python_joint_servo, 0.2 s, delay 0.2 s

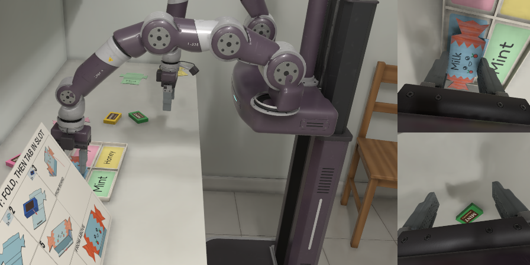R joints 4 26 30 116 -3 7 3, 354 -210 83, 0 -1 -100, 7 100 -1, 94. L joints 2 67 9 57 0 44 85, 602 210 55, 5 0 -100, -100 4 -5, 50. Torso joints 709. Base. Camera 315 1235 712, -5 -89 -46, -100 2 7
right.servo_j([0.069, 0.462, 0.532, 2.022, -0.052, 0.118, 0.055])
right.gripper.move(0.094)
left.servo_j([0.041, 1.161, 0.163, 1.002, 0.006, 0.761, 1.485])
left.gripper.move(0.050)
torso.move(0.709)
base.move(0.000, 0.000, 0.000)

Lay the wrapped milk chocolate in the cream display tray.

left.servo_j([0.044, 1.247, 0.146, 0.926, 0.006, 0.757, 1.482])
left.gripper.move(0.048)
